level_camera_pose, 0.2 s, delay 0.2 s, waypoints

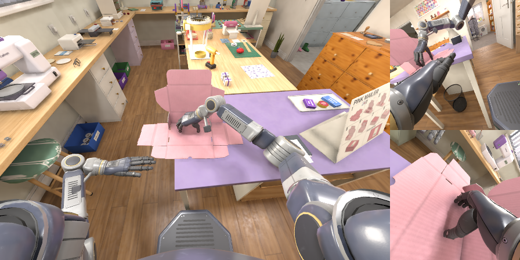R -31 558 443, 0 99 15, -100 -1 6, 82, tips 15 -2 124, 21 96 126, 4 95 125, -12 95 122, -28 96 107. L -254 591 198, 51 85 -14, -83 45 -33, 27, tips 56 -104 75, 26 -138 103, 5 -153 102, -18 -145 98, -39 -119 90. Base. Head -2 51. Camera 1375, 0 78 63, 100 0 0
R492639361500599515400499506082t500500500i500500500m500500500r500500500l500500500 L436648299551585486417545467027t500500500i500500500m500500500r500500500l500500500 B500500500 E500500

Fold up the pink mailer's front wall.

R493643361500599513400499506067t506506501i500490501r500501500l500499501 L447660301558580486422549460028i500495494m500500499l499496495
